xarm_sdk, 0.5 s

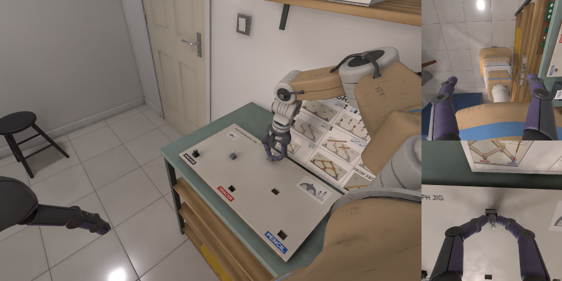R 353 -600 50, 4 -6 -100, -100 0 -4, 13, tips 0 -15 145, 0 15 146. L 280 48 352, 0 0 -100, 0 -100 0, 126, tips 0 75 146, 0 -74 147. Base. Head -40 42. Camera 80 -57 634, 57 -48 -67, -64 -77 0
right.set_servo_cartesian([353.1, -600.0, 49.6, -177.9, -3.5, -90.4])
right.set_gripper_position(88)
right.move_thumb(0.0, -14.6, 144.9)
right.move_index(0.0, 15.1, 146.4)
left.set_servo_cartesian([279.5, 48.0, 352.2, -179.9, 0.1, 0.0])
left.set_gripper_position(850)
left.move_thumb(0.0, 74.6, 146.0)
left.move_index(0.0, -74.0, 146.6)
base.move(0.0, 0.0, 0.0)
head.move(-40.1, 42.1)

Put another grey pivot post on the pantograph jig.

right.set_servo_cartesian([356.8, -603.6, 44.4, -181.8, 0.4, -90.3])
right.set_gripper_position(0)
right.move_thumb(0.0, -6.8, 141.9)
right.move_index(0.0, 3.5, 141.9)
left.set_servo_cartesian([280.2, 48.0, 352.0, -179.9, 0.1, 0.0])
head.move(-40.0, 42.1)
